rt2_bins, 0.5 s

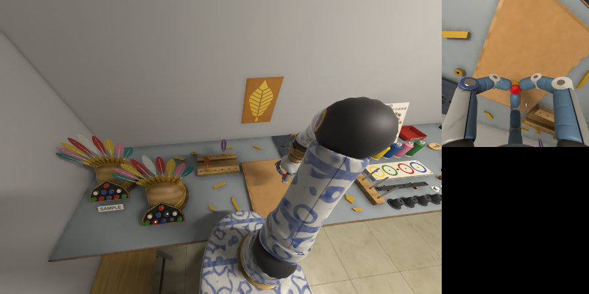R 362 -208 970, 0 -1 -100, 0 100 -1, 16, tips 0 -16 132, 14 8 132, -14 8 132. Base. Camera 18 143 1608, 67 -7 -74, -11 -99 0

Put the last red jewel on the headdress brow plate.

0 132 217 159 128 128 128 253 128 128 128 128 128 128 128 128 128 128 128 128
